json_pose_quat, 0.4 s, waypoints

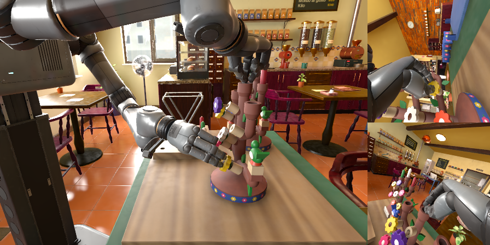R 749 103 318, -1 55 -83, 52 72 47, 0, tips 15 41 122, 24 52 125, 6 52 123, -13 42 60. L 710 9 135, 84 27 -48, -49 76 -43, 10, tips 17 -34 123, 25 -60 125, 6 -60 124, -13 -40 67. Base. Camera 825 -409 369, -41 86 -31, 91 42 -2
{"right": {"position": [0.749, 0.103, 0.318], "rotation": [0.083, -0.254, -0.923, -0.278], "gripper": 0.000, "thumb": [0.015, 0.041, 0.122], "index": [0.024, 0.052, 0.125], "middle": [0.006, 0.052, 0.123], "ring": [-0.013, 0.042, 0.060]}, "left": {"position": [0.710, 0.009, 0.135], "rotation": [0.508, -0.341, 0.789, -0.051], "gripper": 0.010, "thumb": [0.017, -0.034, 0.123], "index": [0.025, -0.060, 0.125], "middle": [0.006, -0.060, 0.124], "ring": [-0.013, -0.040, 0.067]}, "base": [0.000, 0.000, 0.000]}

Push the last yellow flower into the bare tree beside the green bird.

{"right": {"position": [0.752, 0.101, 0.313], "rotation": [0.090, -0.260, -0.922, -0.274], "thumb": [0.016, 0.041, 0.121], "index": [0.024, 0.051, 0.125], "middle": [0.006, 0.051, 0.125], "ring": [-0.014, 0.042, 0.060]}, "left": {"position": [0.716, 0.009, 0.130], "gripper": 0.011, "thumb": [0.017, -0.033, 0.123], "middle": [0.006, -0.061, 0.125]}, "base": [0.000, 0.000, 0.001]}
